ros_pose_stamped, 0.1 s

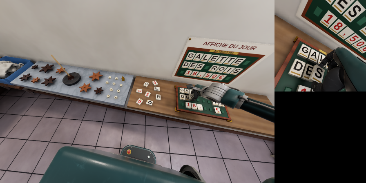R 517 -286 934, -1 0 -100, 99 -17 -1, 24, tips 15 20 124, 15 72 126, 7 45 63, -10 43 57, -22 42 51. Base. Camera 123 10 1466, 55 12 -82, 21 -98 0
pose: {position: {x: 0.5167, y: -0.2860, z: 0.9339}, orientation: {x: -0.764, y: -0.645, z: 0.004, w: 0.002}}
gripper: {position: 0.0239}
thumb: {thumb_x: 0.0147, thumb_y: 0.0197, thumb_z: 0.1244}
index: {index_x: 0.0150, index_y: 0.0722, index_z: 0.1256}
middle: {middle_x: 0.0066, middle_y: 0.0450, middle_z: 0.0633}
ring: {ring_x: -0.0099, ring_y: 0.0427, ring_z: 0.0569}
little: {little_x: -0.0218, little_y: 0.0418, little_z: 0.0515}
base: {forward: 0.0000, left: 0.0000, turn_left: 0.000}

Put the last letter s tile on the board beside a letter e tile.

pose: {position: {x: 0.5202, y: -0.3042, z: 0.9281}, orientation: {x: -0.714, y: -0.700, z: 0.004, w: 0.002}}
gripper: {position: 0.0089}
thumb: {thumb_x: 0.0157, thumb_y: 0.0237, thumb_z: 0.1234}
index: {index_x: 0.0160, index_y: 0.0672, index_z: 0.1246}
middle: {middle_x: 0.0066, middle_y: 0.0440, middle_z: 0.0653}
ring: {ring_x: -0.0099, ring_y: 0.0427, ring_z: 0.0579}
little: {little_x: -0.0216, little_y: 0.0413, little_z: 0.0519}
